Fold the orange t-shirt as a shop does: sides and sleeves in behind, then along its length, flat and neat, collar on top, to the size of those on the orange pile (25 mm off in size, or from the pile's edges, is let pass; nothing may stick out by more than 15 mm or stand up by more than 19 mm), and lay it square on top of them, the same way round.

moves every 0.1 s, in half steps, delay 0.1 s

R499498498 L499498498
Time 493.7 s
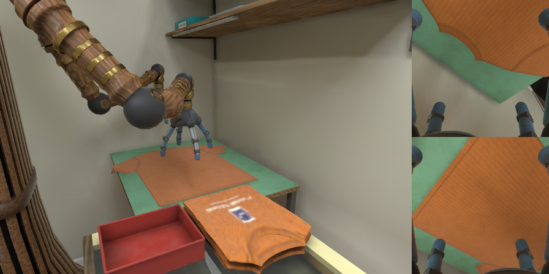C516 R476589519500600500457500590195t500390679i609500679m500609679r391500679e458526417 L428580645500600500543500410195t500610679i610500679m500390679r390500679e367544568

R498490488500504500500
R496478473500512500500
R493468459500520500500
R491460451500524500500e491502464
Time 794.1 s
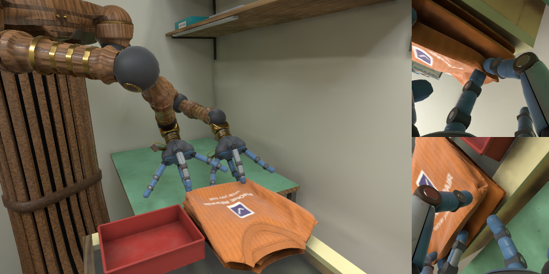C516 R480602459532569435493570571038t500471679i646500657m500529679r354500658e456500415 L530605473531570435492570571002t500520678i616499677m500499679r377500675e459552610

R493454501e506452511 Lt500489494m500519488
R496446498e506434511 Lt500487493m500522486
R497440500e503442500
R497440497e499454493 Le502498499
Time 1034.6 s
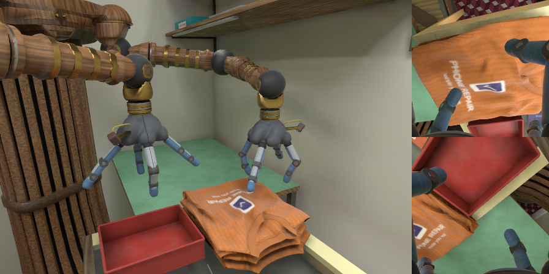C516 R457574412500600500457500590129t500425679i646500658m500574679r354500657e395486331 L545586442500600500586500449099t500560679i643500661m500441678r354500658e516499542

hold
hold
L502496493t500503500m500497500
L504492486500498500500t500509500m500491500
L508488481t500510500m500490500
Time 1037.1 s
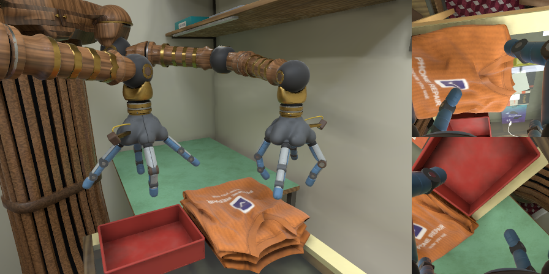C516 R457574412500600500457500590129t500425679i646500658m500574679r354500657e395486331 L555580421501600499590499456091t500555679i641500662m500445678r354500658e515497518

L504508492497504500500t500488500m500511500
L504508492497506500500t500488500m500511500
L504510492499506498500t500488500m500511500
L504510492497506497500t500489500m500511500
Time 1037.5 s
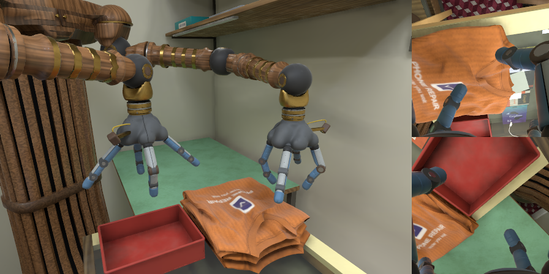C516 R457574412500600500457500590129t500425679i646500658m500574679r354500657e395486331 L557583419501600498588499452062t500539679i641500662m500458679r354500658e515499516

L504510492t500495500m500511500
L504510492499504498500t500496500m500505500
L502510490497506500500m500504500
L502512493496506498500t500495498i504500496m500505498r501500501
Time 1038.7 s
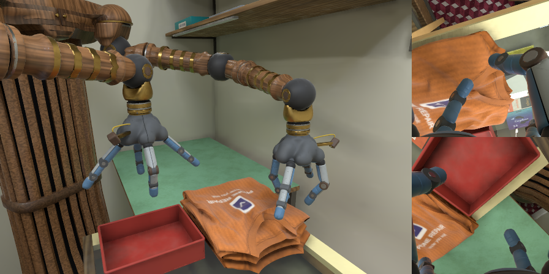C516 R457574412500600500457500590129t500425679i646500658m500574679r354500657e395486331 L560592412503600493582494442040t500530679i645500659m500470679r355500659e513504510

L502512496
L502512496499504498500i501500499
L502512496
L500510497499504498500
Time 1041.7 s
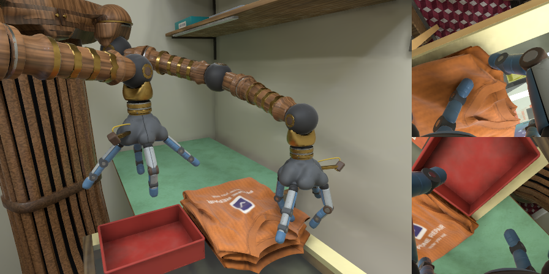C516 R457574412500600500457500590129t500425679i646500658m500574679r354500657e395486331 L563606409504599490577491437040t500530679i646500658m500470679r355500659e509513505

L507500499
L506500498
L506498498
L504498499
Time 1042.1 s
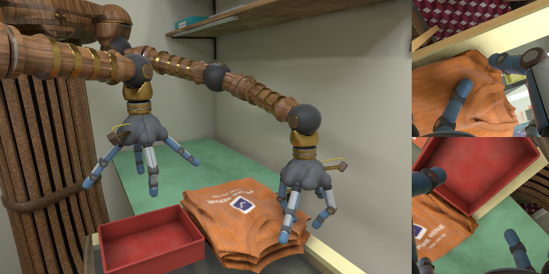C516 R457574412500600500457500590129t500425679i646500658m500574679r354500657e395486331 L565607408504599490577491437041t500530679i646500658m500470679r355500659e508513502

L504498499m499500500
L503498500
hold
hold
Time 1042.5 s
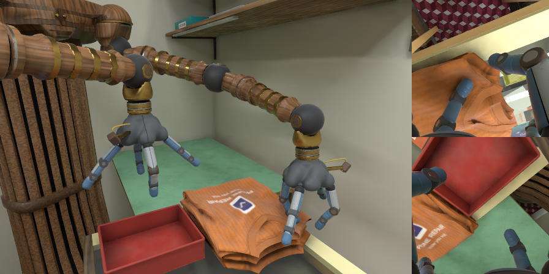C516 R457574412500600500457500590129t500425679i646500658m500574679r354500657e395486331 L567607408504599490577490437041t500530679i646500658m500470679r355500659e508513501

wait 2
L498488501t500505500m500495500e497490484
L497480503t500511500m500490500
L497472503t500515500m500485500
L497472505t500515500m500484500
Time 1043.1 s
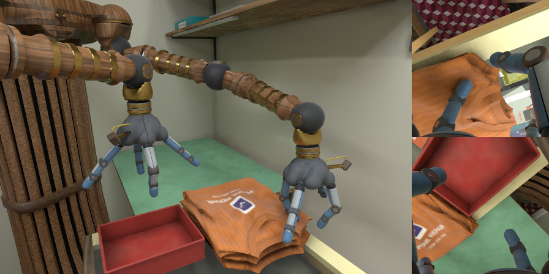C516 R457574412500600500457500590129t500425679i646500658m500574679r354500657e395486331 L566603408505599490577490437060t500540679i646500658m500461679r355500659e509510502

L495468504501500502500
L493468501504500502500
L489470499504500502500t500501500
L483470498504500502500
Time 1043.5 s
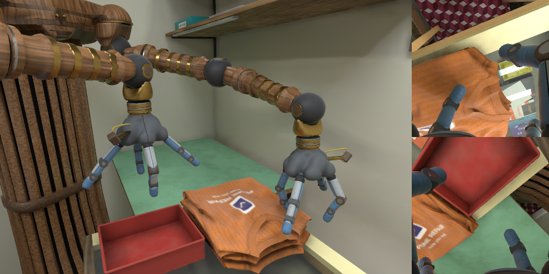C516 R457574412500600500457500590129t500425679i646500658m500574679r354500657e395486331 L566598408504600492577492437080t500550679i646500658m500450679r355500659e510507502

L480472498504500502500
L477472498504500502500
L473474496
L475478495504500502500
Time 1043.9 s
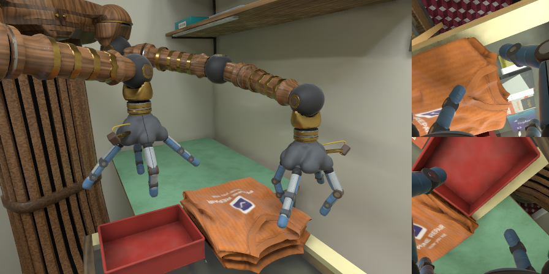C516 R457574412500600500457500590129t500425679i646500658m500574679r354500657e395486331 L562592407503600495577494436080t500550679i646500658m500450679r355500659e510504503

L475482495
L476484496503500503500
L486490501e497490484
L494496502e496494485
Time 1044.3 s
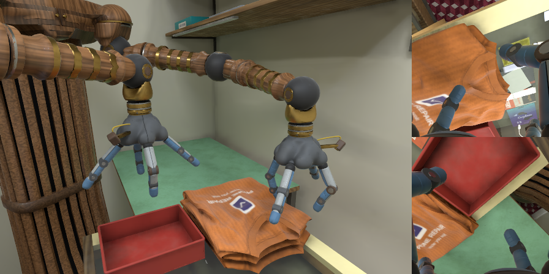C516 R457574412500600500457500590129t500425679i646500658m500574679r354500657e395486331 L557589406502600497577497436080t500550679i646500658m500450679r355500659e511502502

Le494504487
hold
hold
L496496508500498500500t500502500m500498500
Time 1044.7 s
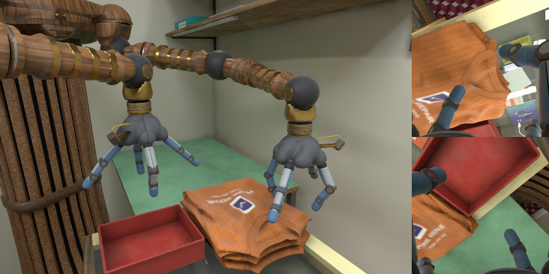C516 R457574412500600500457500590129t500425679i646500658m500574679r354500657e395486331 L557589406501600497577497436080t500550679i646500658m500450679r355500659e510502502

L493492514500494500500t500508500m500492500
L492490519500492500500t500513500m500487500
L489490522501492502500t500516500m500484500
L489488525501492502500t500512500m500487500
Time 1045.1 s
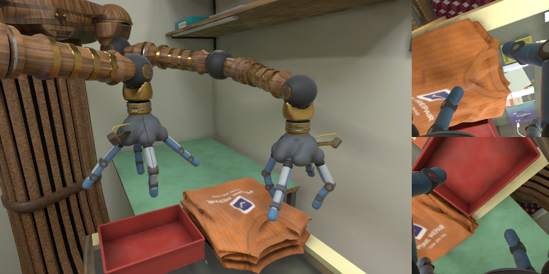C516 R457574412500600500457500590129t500425679i646500658m500574679r354500657e395486331 L556588408501600497580497440100t500560679i646500658m500441679r355500659e512501506

L489488525501490502500
L490488526501490502500
L489490525501490502500
L488490526501490502500
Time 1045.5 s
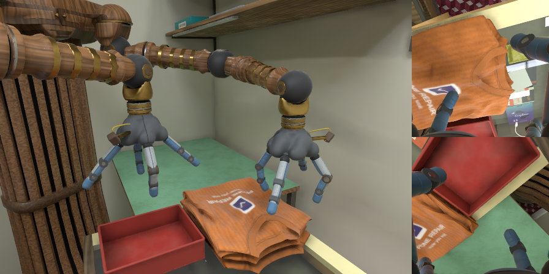C516 R457574412500600500457500590129t500425679i646500658m500574679r354500657e395486331 L554585413501600498584498446119t500569679i646500658m500431679r355500659e514500512

L488488526503490500500
L491488523503492500500
L492490522501492502500e504492505
L492492519501492502500
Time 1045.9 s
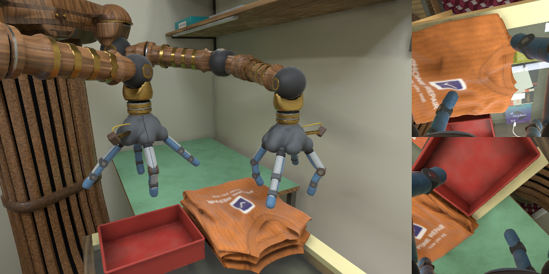C516 R457574412500600500457500590129t500425679i646500658m500574679r354500657e395486331 L552583418501600500588499452119t500569679i646500658m500430679r355500659e515498517

L493492516501494502500
hold
hold
hold
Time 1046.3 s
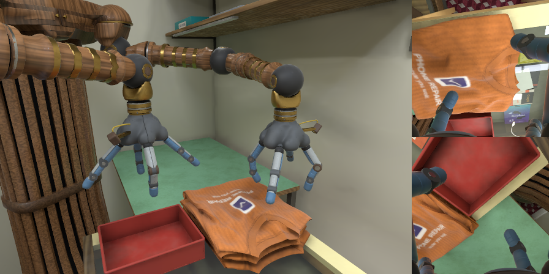C516 R457574412500600500457500590129t500425679i646500658m500574679r354500657e395486331 L551582421500600500589500455119t500569679i646500658m500430679r355500659e515498519

hold
R494498502t500497500m500504500 L490496516500498500500t500503500m500497500
R490496503t500492500m500509500 L480494532t500508500m500492500
R487494503t500487500m500514500 L475492542500496500500t500513500m500487500
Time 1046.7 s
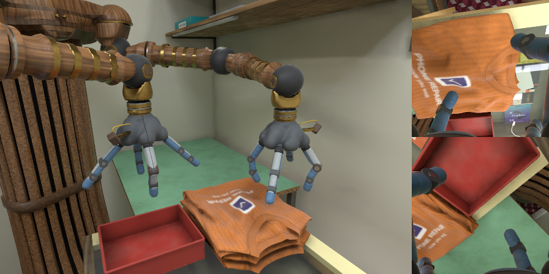C516 R456574412500600500457500590133t500423679i646500658m500576679r354500657e394486330 L550582423500600500590500456122t500571679i646500658m500429679r355500659e516498523

R485492504t500484500m500517500 L471492547t500516500m500484500
R483492504t500483499m500518499 L468492552500496500500t500517500m500482500e504498551
R481494502t500485500m500518499 L465492555498496501500t500516500m500482499e503496554
R481494502t500485500m500516499 L465490558500496503500t500515500m500482499e500498557
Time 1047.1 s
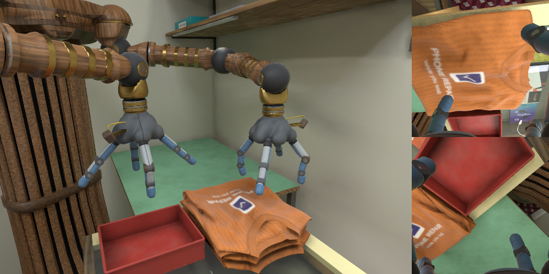C516 R453572413500600500457500590174t500403679i646500658m500597679r354500657e393485330 L544581433501600500591499458162t500591679i646500658m500409680r355500659e517497536

R481492502 L461490560501496502500t500516499m500484499e499498555
R481492502t500495500 L460490561501494502500t500511500e498498554
R480494504 L461492563501494502500t500505500e496498555
R480492504 L461490563501496502500t500501500e493500558
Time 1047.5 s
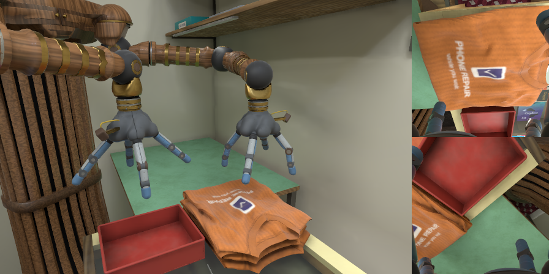C516 R450571413500600500457500590195t500391679i646500658m500610678r354500657e391484329 L535579446501600500593499462195t500610679i646500658m500391679r355500659e516495551

R478492502 L461490563501496502500e492496556
R481494502 L463490559501494502500
R481494502 L465492555
R483494501 L467492551501496502500
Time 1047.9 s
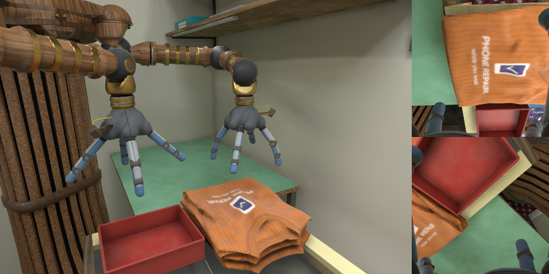C516 R446570414500600500457500590195t500391679i646500658m500610678r354500657e389484328 L528577459501600500594499466195t500610679i646500658m500390679r355500659e514494564

R486494501 L470492548
R486494501 L473494540500496503500
R488496502 L478494533
R493498501 L487496519e496496511
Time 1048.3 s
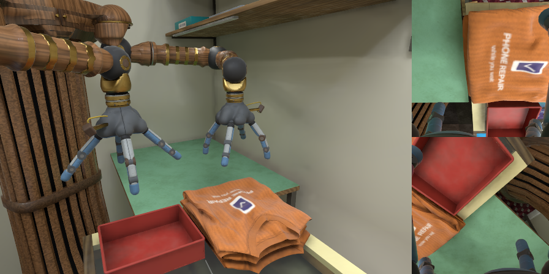C516 R443568414500600500457500590195t500391679i646500658m500610678r354500657e387483327 L522576469501600499595499468195t500610679i646500658m500390679r355500659e511495574

R496498501 Le502492496
L497500500
hold
hold
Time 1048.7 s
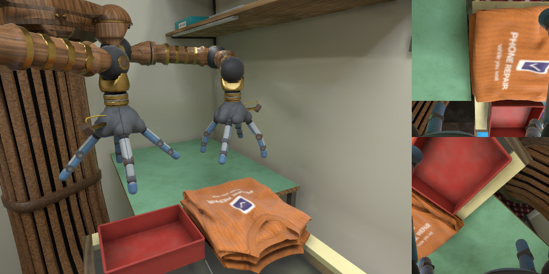C516 R443568414500600500457500590195t500391679i646500658m500610678r354500657e387483327 L521576470500600499595500468195t500610679i646500658m500390679r355500659e511493574

hold
hold
hold
hold
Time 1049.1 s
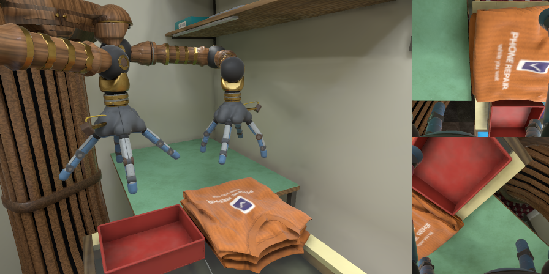C516 R443568414500600500457500590195t500391679i646500658m500610678r354500657e387483327 L521576470500600499595500468195t500610679i646500658m500390679r355500659e511493574

hold
hold
hold
hold
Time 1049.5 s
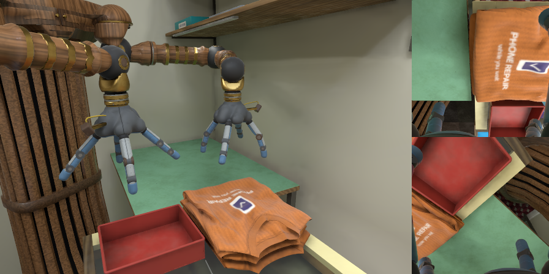C516 R443568414500600500457500590195t500391679i646500658m500610678r354500657e387483327 L521576470500600500595500468195t500610679i646500658m500390679r355500659e511493574

hold
hold
hold
hold
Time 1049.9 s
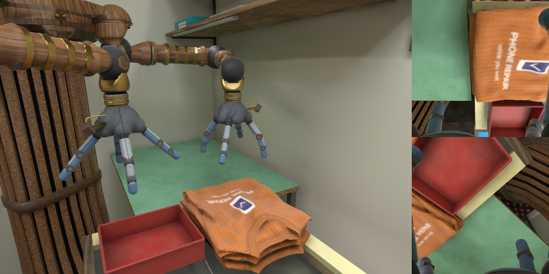C516 R443568414500600500457500590195t500391679i646500658m500610678r354500657e387483327 L521576470500600500595500468195t500610679i646500658m500390679r355500659e511493574

done
